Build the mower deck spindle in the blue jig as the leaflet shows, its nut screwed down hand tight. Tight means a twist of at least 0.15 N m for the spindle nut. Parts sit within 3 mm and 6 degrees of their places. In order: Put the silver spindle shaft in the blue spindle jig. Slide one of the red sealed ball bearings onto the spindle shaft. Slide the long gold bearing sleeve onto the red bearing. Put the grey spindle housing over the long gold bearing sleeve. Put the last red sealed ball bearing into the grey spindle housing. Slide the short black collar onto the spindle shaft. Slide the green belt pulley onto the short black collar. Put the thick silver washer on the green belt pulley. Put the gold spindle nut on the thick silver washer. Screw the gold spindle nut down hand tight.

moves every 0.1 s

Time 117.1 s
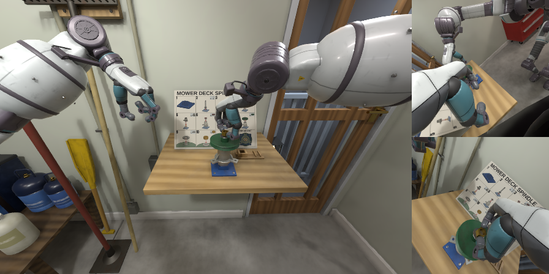C528 R517558360500600503461497592014t524534633i526582635m509554593e634503287 L447542355500600500403500524023t524472633i525411635m509446593e366549294

Rt500502500i501496500
Rt500497500i501495500
Ri501495500
Ri500495500
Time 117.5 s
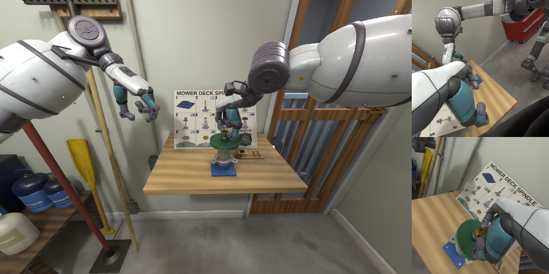C528 R517558360499600503461497592013t524532633i527576636m509554593e634503287 L447542355500600500403500524023t524472633i525411635m509446593e365549294

Rt500502500i500499499
Rt500506499i500497498m500500497
Rt501509497i501494496m500499496
R500500499500510500500t501508497e497508507
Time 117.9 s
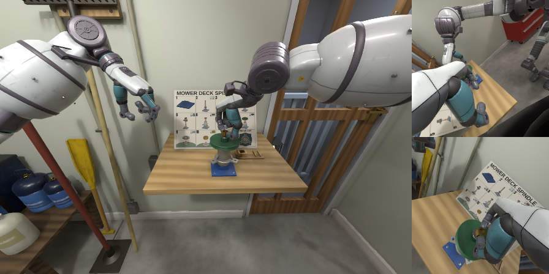C528 R517558360499600503462497593009t524536633i527576635m509554590e634503287 L447542355500600500403500524023t524472633i525411635m509446593e365549294

R500500498500527500500t501508497i502491496m500500496e488515519
R499500498499541500500m500500496
R498500498500549500500m500500496
R498500497500554499500i501491497m500500496
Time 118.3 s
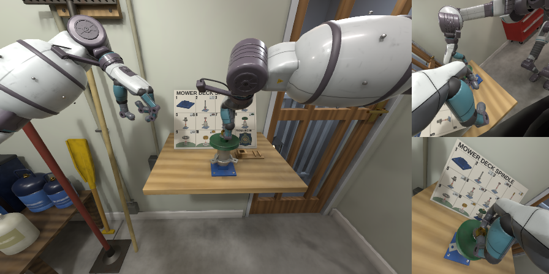C528 R518558360499600502520498598008t524537632i527575635m509554585e626504295 L447542355500600500403500524023t524472633i525411635m509446593e365549294

R497500497500558498500m500500496e442473530
R497500498499560498500e435471528
R496500498499560497500m500500496e435473524
R497500498499560497500e437470516
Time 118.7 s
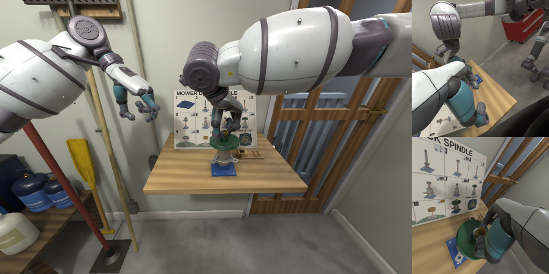C528 R517558359500600501586499551008t524537633i527575635m509554581e603494305 L447542355500600500403500524023t524472633i525411635m509446593e365549294

R497500499499560498500e439471511
R497499500499561498500m500502498e446475507
R497499501499562499500e453480504
R497499501499562499500e463487503
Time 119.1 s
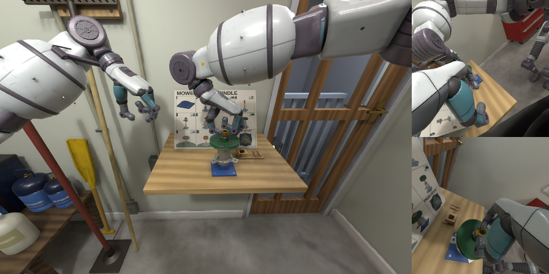C528 R517558359502600500595499468009t524537633i527575635m509556578e583484308 L447542355500600500403500524023t524472633i525411635m509446593e366549294

R497499502499562499500
R498499502499559500500e490505506
R499500502499553501500
R499499502499542501500t501505498i501494497
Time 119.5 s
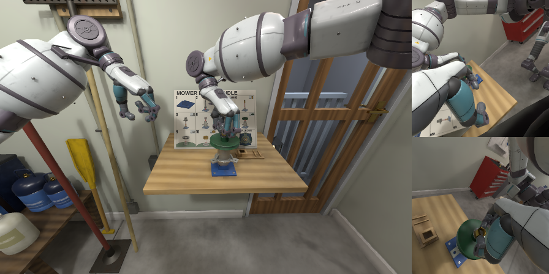C528 R516558359502600499544498410009t524537633i527575635m509556578e578484310 L447542355500600500403500524023t524472633i525411635m509446593e365549294

R500499501499524501500t500501500i500499500
Rt500499500i500501500
hold
Rt500499499
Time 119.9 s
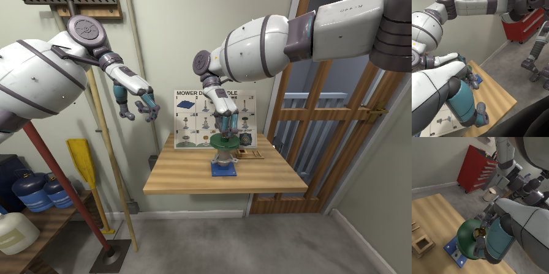C528 R516558359501600498532498405011t524535633i526577636m509556578e580485310 L447542355500600500403500524023t524472633i525411635m509446593e365549294

Rt500499500i500500499
Rt500496500i499503499
Rt501491501i499510499m500499505
Ri498513499m500498509
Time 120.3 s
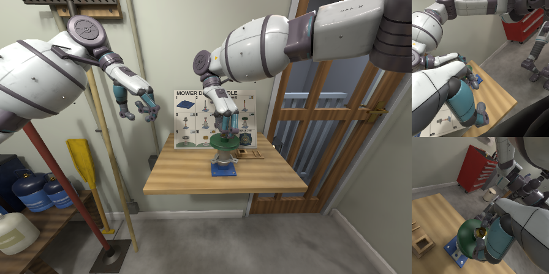C528 R516558359500600498532498405020t524529633i526583635m509555581e580485310 L447542355500600500403500524023t524472633i525411635m509446593e365549294

Rt501496500i499510500m500499510
Rt500501499i500503500m500500509
Ri500499501m500500506
Rt500501500
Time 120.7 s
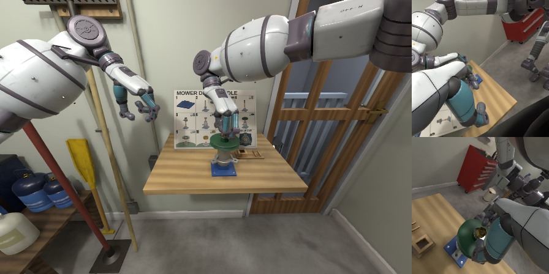C528 R516558359500600498532498405024t524528633i525589635m509554592e580485310 L447542355500600500403500524023t524472633i525411635m509446593e365549294

Ri500499500
Rm500500501
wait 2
R500500500500483499500e492496500
R500500499500465499500
R499500497500451500500e492493498
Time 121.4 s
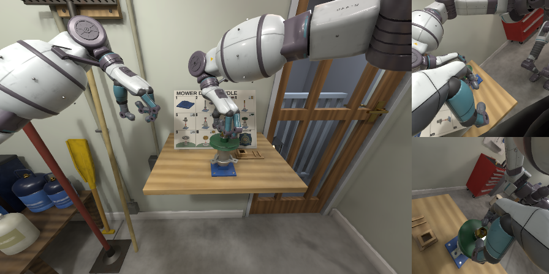C528 R516558359501600498546498411023t524528633i525588635m509554593e577485310 L447542355500600500403500524023t524472633i525411635m509446593e365549294

R500500497500444500500
R502499498501440499500e509490491
R503499499501439499500
R503499499501439499500e527489485
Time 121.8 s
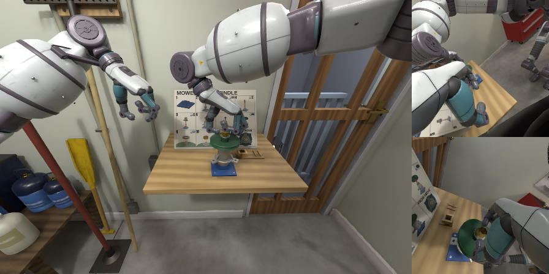C528 R517558359502600499598498480023t524528633i525588635m509554593e581482307 L447541355500600500403500524023t524472633i525411635m509446593e366549294

R502500500501439500500
R502499500501438500500e546497480
R503500501501438500500
R503499501501439501500e562511475
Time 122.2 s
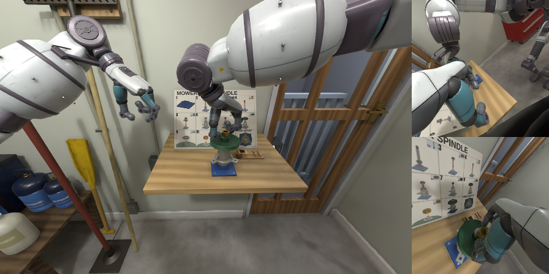C528 R517558359503600500585498553023t524528633i525588635m509554593e598481300 L447542355500600500403500524023t524472633i525411635m509446593e366549294

R502499502501440501500t500502500i500499500
R501499502501442502500t500503500e565526473
R501500502501444502500t500503499i500498499m500500499
R501500502501449502500t500501500i500499500m499500500e554545482
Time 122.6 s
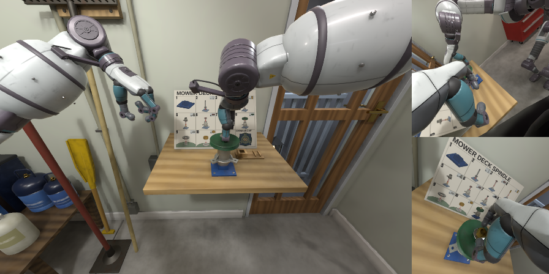C528 R517558360502600502509498600020t524530633i525587635m509554593e622490291 L447542355500600500403500524023t524472633i525411635m509446593e365549294

R501500502501455502500t500499500
R501500502500468502500t500501500i500498500m500500499
R501499501500485502500i500497500m501500500
R499499500500496502500t500504500i501496500
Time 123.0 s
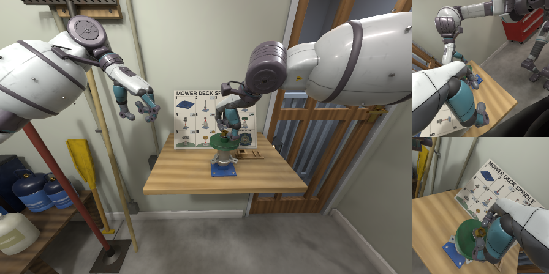C528 R517558360500600503464498593019t524531633i525585635m508554592e633502287 L447542355500600500403500524023t524472633i525411635m509446593e365549294

Rt500504500i501496500m500500501
Ri501496500
Ri500496501
Rt499500500i500496501
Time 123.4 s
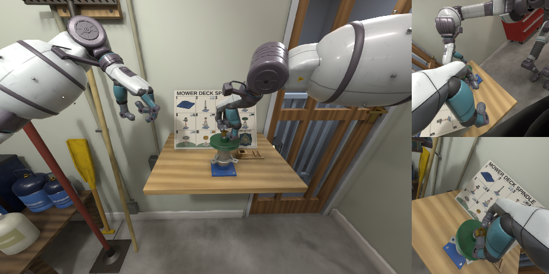C528 R517558360499600503464497593012t525535633i526580635m508554593e633503287 L447542355500600500403500524023t524472633i525411635m509446593e365549294

Rt500497500i500496500
R500500500i501495500
Ri501495500
Rt500501500i500499500
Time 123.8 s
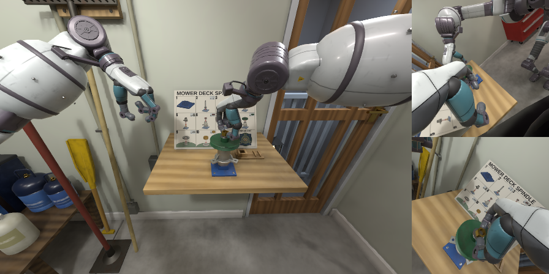C528 R517558360499600503464497593013t524532633i527576636m508554593e634503287 L447542355500600500403500524023t524472633i525411635m509446593e365549294

Rt500505499i500498498m500500498
Rt501508498i501495497m500499496
Rt500509497i501493496
R500500499500510500500m500500496e496509508
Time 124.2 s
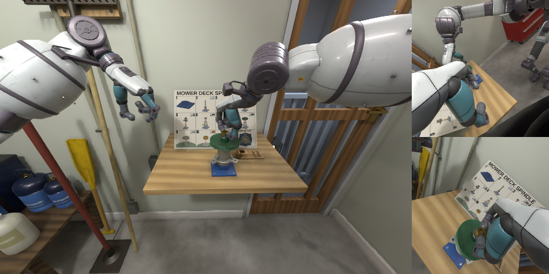C528 R517558360499600503464497593008t525536633i527575635m509553590e633503287 L447542355500600500403500524023t524472633i525411635m509446593e365549294

R500500498500526500500t500508497i501491496m500500496e487514519
R499501498500541500500m500500496
R498500497500551499500m500500496
R498500497500556499500m500500496
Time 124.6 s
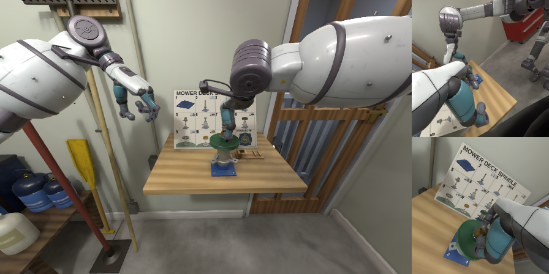C528 R518558360499600502514498599008t524537633i526576635m509554585e625503295 L447542355500600500403500524023t524472633i525411635m509446593e365549294

R497500497500559498500
R497500498499560498500i502490496m500500496e436474528
R497500498499559498500e437474522
R497499498499559498500e438469514
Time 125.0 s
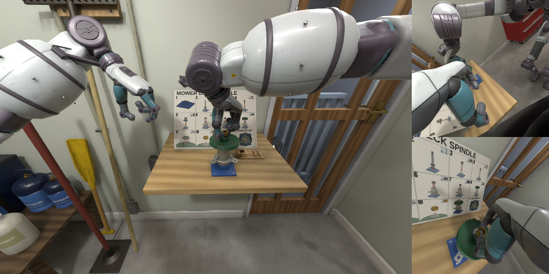C528 R517558359500600502582499557008t523537633i527575635m509554580e602494306 L447542355500600500403500524023t524472633i525411635m509446593e365549294

R497500498499560498500i501491496m500502499e439465507
R497499500499561498500e445469503
R497499501499561499500e455484505
R497499502499561499500e468495506
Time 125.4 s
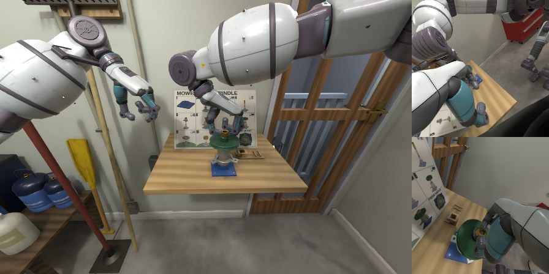C528 R517558359502600501599498486008t523537633i527575635m509556579e582483308 L447542355500600500403500524023t524472633i525411635m509446593e366549295

R498499502499561500500e480501506
R499499502499559500500
R499499502498552501500e506513506
R499498502499540501500t501504499i501494498
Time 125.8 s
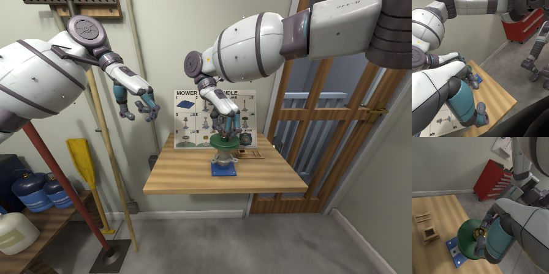C528 R516558359502600499549498413009t523537633i526575635m509556579e578485310 L447542355500600500403500524023t524472633i525411635m509446593e365549294

R500498501499521501500t500501500i500499500
R500499500499507501500t500499500i500501500
R500499499
Rt500499499i500500499
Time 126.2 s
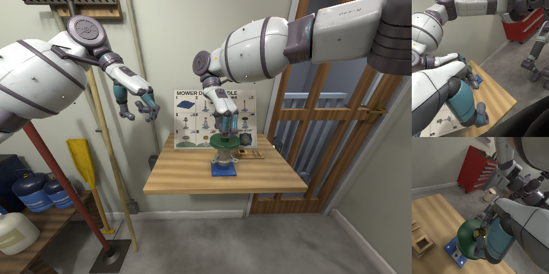C528 R516558359501600498532497405011t523536633i526577636m509556579e580486311 L447542355500600500403500524023t524472633i525411635m509446593e365549295

R500500501500500500500t500499499i500500499
R500500501t500495500i499503499
Rt501492501i499510499m500499506
Rt501492501i498513499m500500507
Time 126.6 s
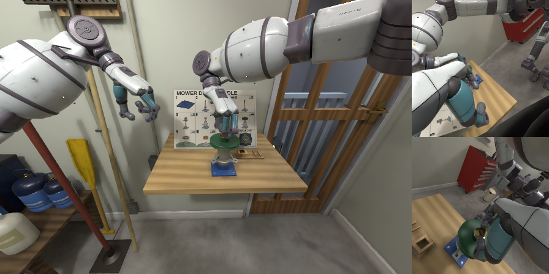C528 R516558359501600498532497405017t523531633i526581635m509555580e580486311 L447542355500600500403500524023t524472633i525411635m509446593e365549294

Rt501496500m500500507
Rt501500500i500503500m500500507
Ri500498501m500499506
Rm500499505
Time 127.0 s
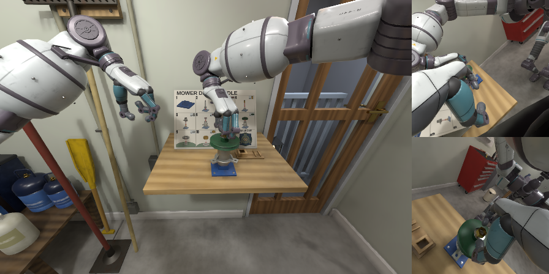C528 R516558359501600498532497405025t524527633i525590635m509555590e580486311 L447542355500600500403500524023t524472633i525411635m509446593e365549294

Rt500501500
hold
hold
R500500499500483500500
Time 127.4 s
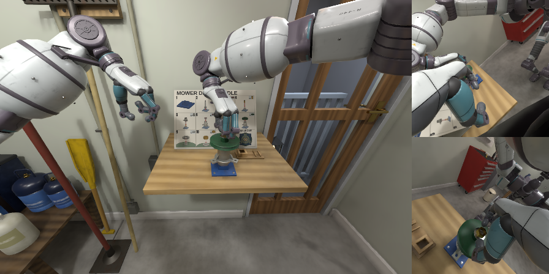C528 R516558359501600498534497406023t524528633i525588635m509554592e580486311 L447542355500600500403500524023t524472633i525411635m509446593e365549294

R500500498500465500500e491497501
R500500498500451500500e491489496
R500499498501443499500e497485492
R502499498501439499500e507486490
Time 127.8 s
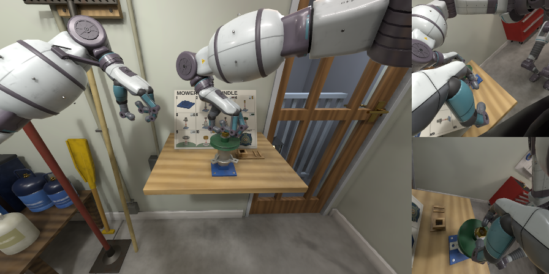C528 R516558359502600498587498451023t524528633i525588635m509554592e578483310 L447542355500600500403500524023t524472633i525411635m509446593e366549294

R502500498501438499500
R503499499501438499500e529491485
R503500500501438500500
R503500501501438500500e547497479
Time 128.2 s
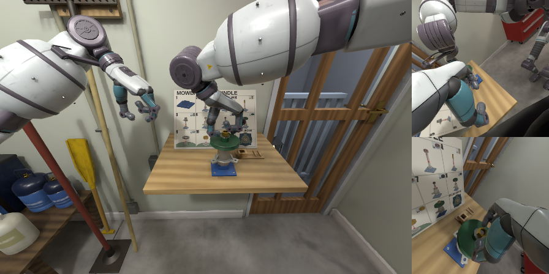C528 R517558359502600500594498535023t524528633i525588635m509554592e589480304 L447542355500600500403500524023t524472633i525411635m509446593e366549294

R503500501501438500500
R502500501501438501500e562512475
R502500502501439501500t500501500i500498500
R502499502501441502500t500504500i501496500e565528473
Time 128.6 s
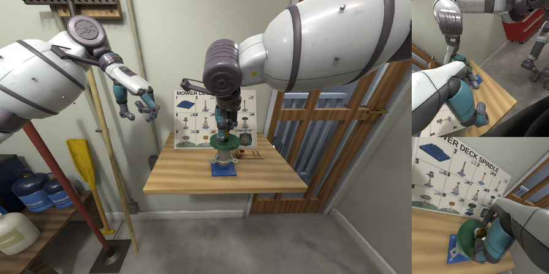C528 R517558360503600501534498594022t524529633i525587635m509554592e611485295 L447542355500600500403500524023t524472633i525411635m509446593e365549294

R502500502501444502500t500502499i500497499
R501500502501449502500t500501500i500498500e552546483
R501501502500455502500t500499500i500499500
R501500502500468502500t500502500i500497499m500500499
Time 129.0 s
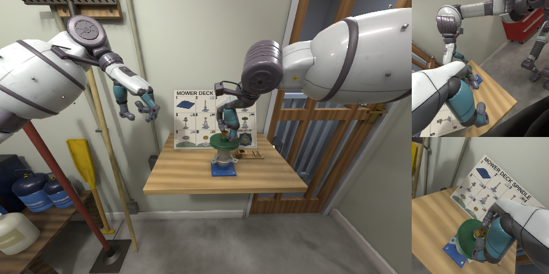C528 R517558360501600502468498595019t524530633i525584635m509554592e630500288 L447542355500600500403500524023t524472633i525411635m509446593e365549294

R500499501501484502500t500502500i501497500m500500501
R499499500t500504500i501495500
Rt500504500m500500501
Rt500504500i500495500
